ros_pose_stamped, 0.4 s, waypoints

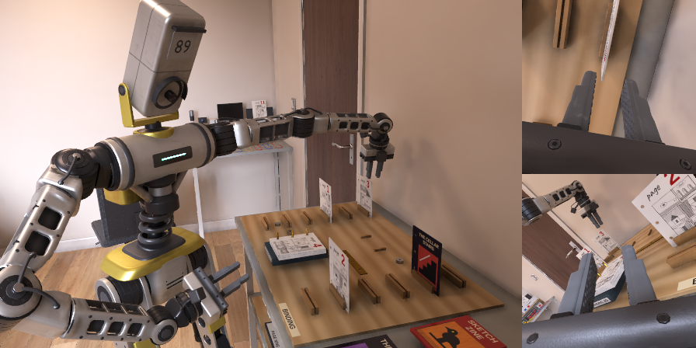R 315 -1 140, 21 96 19, 84 -8 -53, 26. L 301 753 187, -20 17 -97, 63 78 0, 26. Base. Camera 889 -560 604, -63 72 -27, 76 65 -5
right_pose: {position: {x: 0.3151, y: -0.0007, z: 0.1397}, orientation: {x: -0.588, y: -0.243, z: -0.439, w: 0.634}}
right_gripper: {position: 0.0262}
left_pose: {position: {x: 0.3008, y: 0.7530, z: 0.1867}, orientation: {x: -0.332, y: -0.934, z: -0.046, w: 0.123}}
left_gripper: {position: 0.0262}
base: {forward: 0.0000, left: 0.0000, turn_left: 0.000}

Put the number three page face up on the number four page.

left_pose: {position: {x: 0.2867, y: 0.7570, z: 0.1485}, orientation: {x: -0.324, y: -0.937, z: -0.055, w: 0.120}}
